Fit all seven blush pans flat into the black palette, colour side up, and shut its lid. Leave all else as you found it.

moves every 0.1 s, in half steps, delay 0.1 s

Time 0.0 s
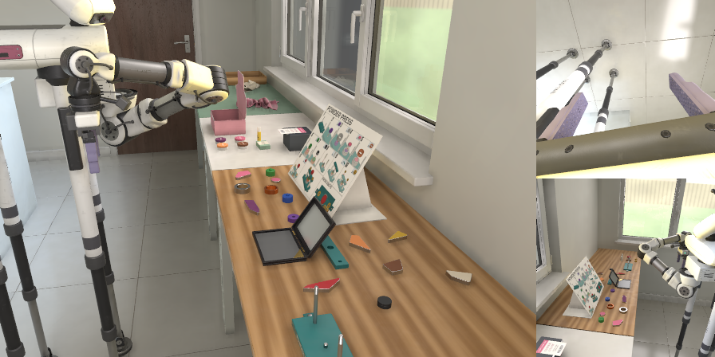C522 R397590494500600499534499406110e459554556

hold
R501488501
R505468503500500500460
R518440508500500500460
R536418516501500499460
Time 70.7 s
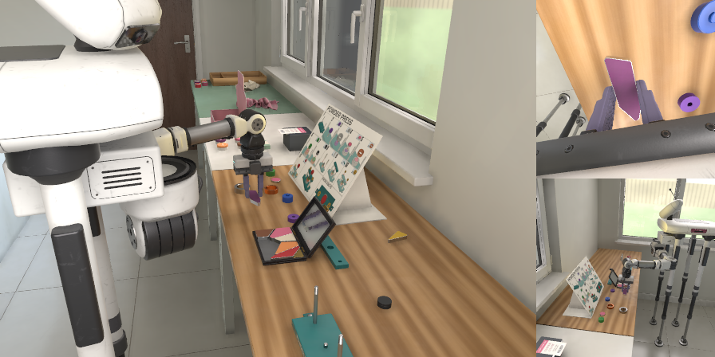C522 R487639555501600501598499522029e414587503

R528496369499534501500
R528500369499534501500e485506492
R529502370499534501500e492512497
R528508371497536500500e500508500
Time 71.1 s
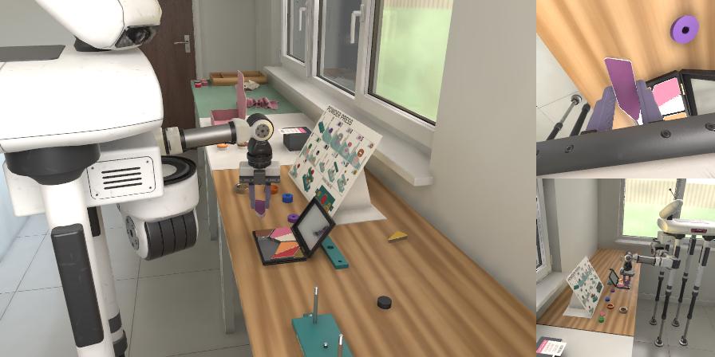C522 R493637530500600501600500499029e408586500

R527514377497534500500e510508505
R522528395497526500500
R518542420500518500500
R511544453500510500500
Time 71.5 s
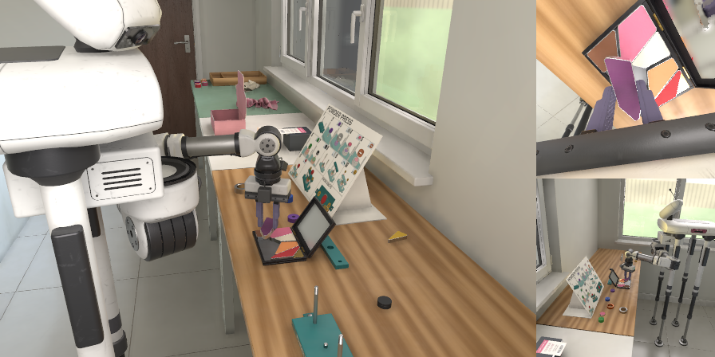C522 R499639508500600501598500478029e409588500

R507534478
R502520493
hold
hold
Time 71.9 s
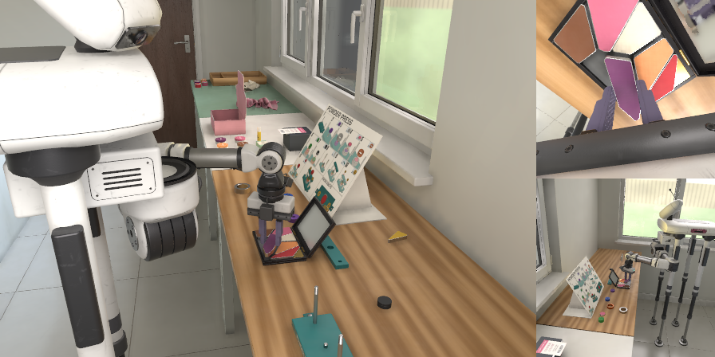C522 R501647499500600501596500472029e411591501

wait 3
R501500501
R501502501
R501506501
R500508500
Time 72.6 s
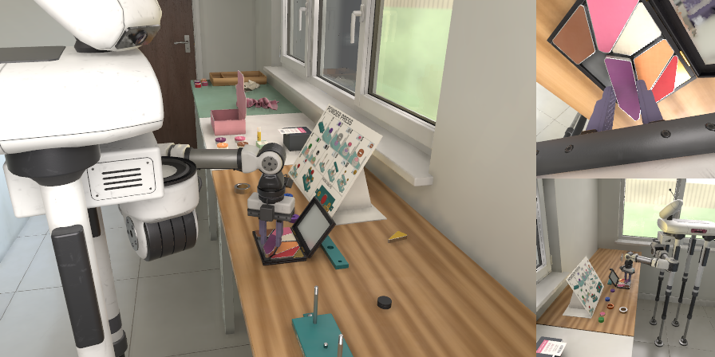C522 R501647499500600501596500472029e411591501

R500510500
R500510500
R503508500
R504502499
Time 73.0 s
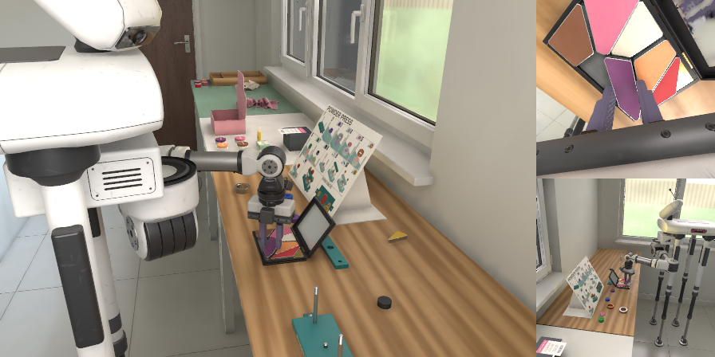C522 R501649499500600501596500472029e411592501

R503500500
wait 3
R500500500500500500510
R500500500500500500506
hold
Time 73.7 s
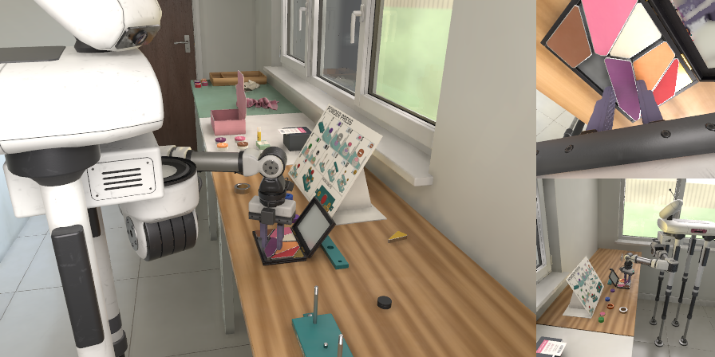C522 R502650499500600501596500472029e411592501

hold
hold
hold
R503490500
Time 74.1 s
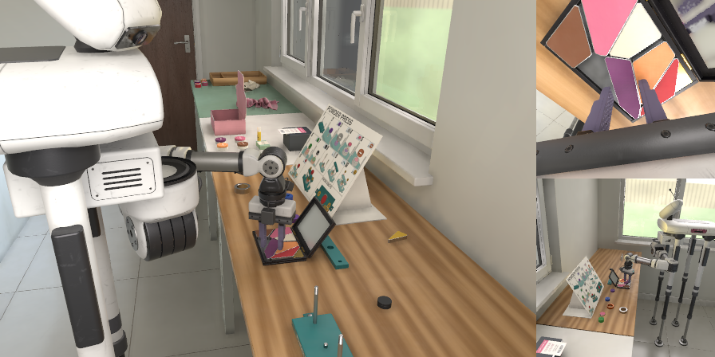C522 R502650499500600501596500472035e411592501

R506472500
R520448504500502500512
R539428508499504499500
R564416512499508499500
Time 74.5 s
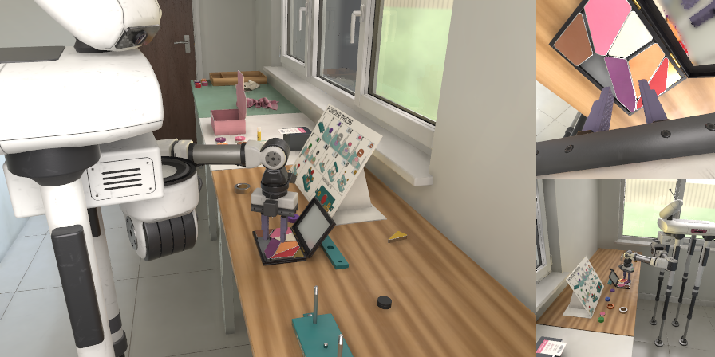C522 R504642500500600501596500471035e413590502

R584410517500512500500
R601414520500516500500
R612426524500516500500
R622444526500516500500
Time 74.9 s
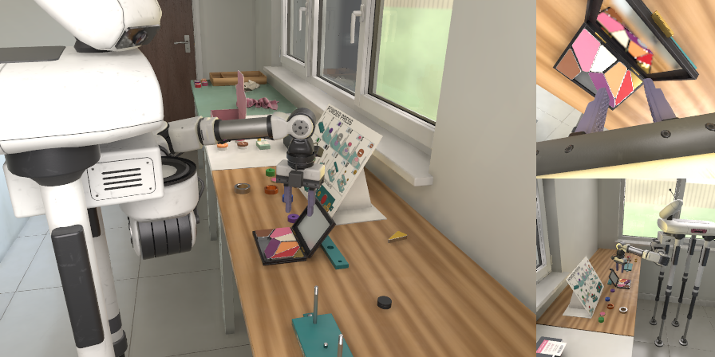C522 R522625504500600500593500463047e429580508

R629462528500516500500
R633482529501518499500
R634498531501518499500
R633516529500516497500
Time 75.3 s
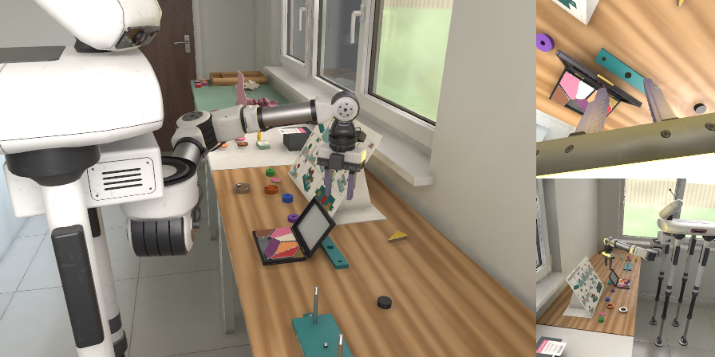C522 R547618510500600500588500452047e456575510

R630534529500516497500
R621556529501516499500
R615574527501516499500
R601580523503514497500
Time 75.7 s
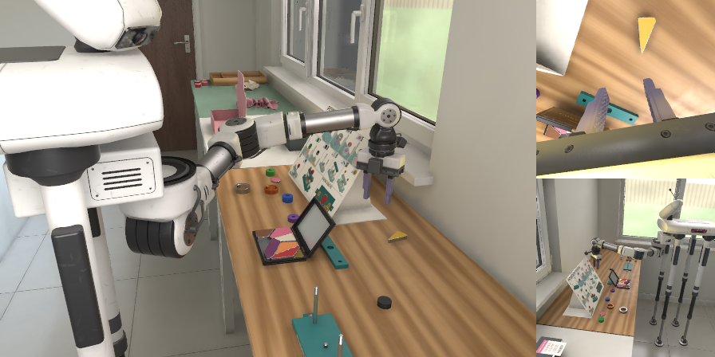C522 R573626516499600499582500443047e481577506

R585576521503510497500
R564562518
R542546514
R524526509501500499500
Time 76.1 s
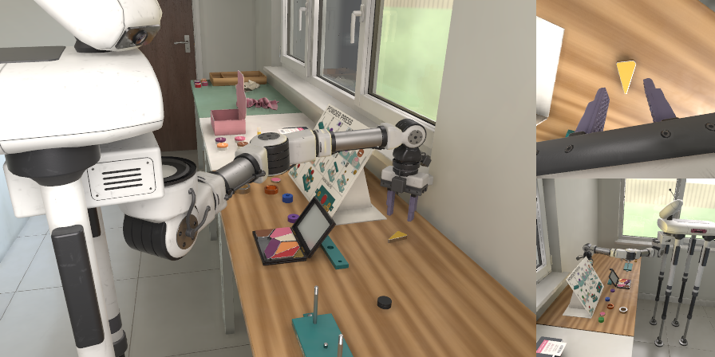C522 R589639520500600500578500438047e500584499

hold
R501504501
hold
hold
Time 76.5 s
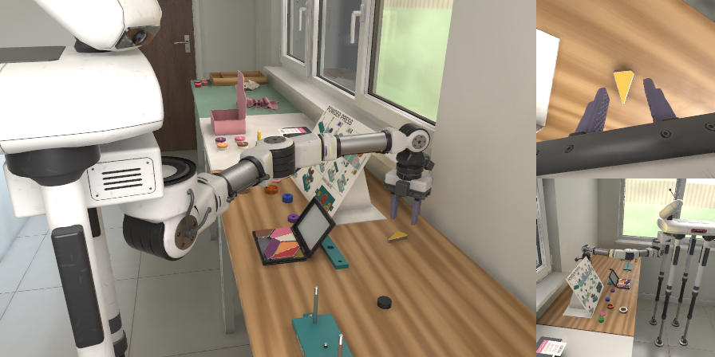C522 R591641520500600500578500438047e503586496

hold
R499516501
R499532501
R499546501
R499546501
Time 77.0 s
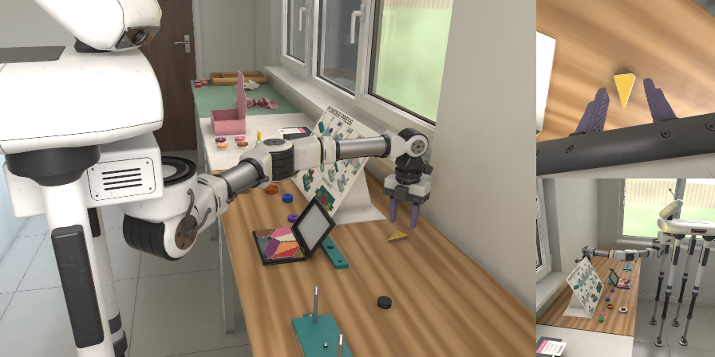C522 R590645521500600500578500438047e503588497

R499538501
R500526500
R500512500
hold
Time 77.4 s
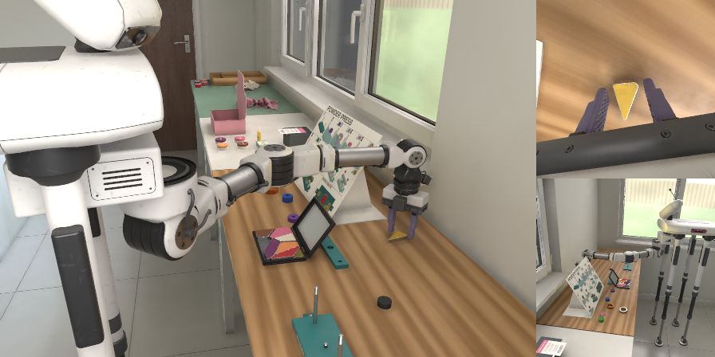C522 R590652521500600500578500438047e503591497

hold
R500500500500500500479
hold
hold
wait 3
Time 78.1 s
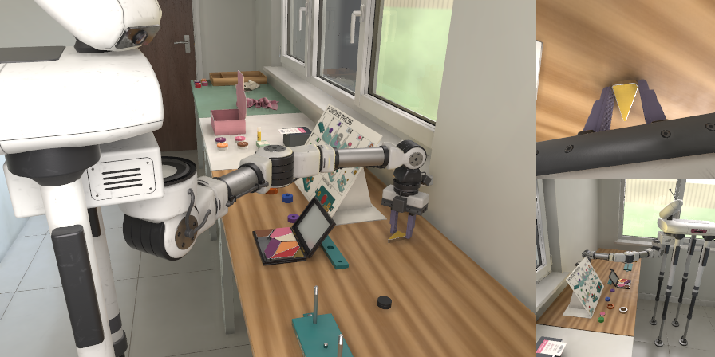C522 R590653521500600500578500438034e503592497

R500498500
R497482500500500500494
R492462499
R473438497500496500500
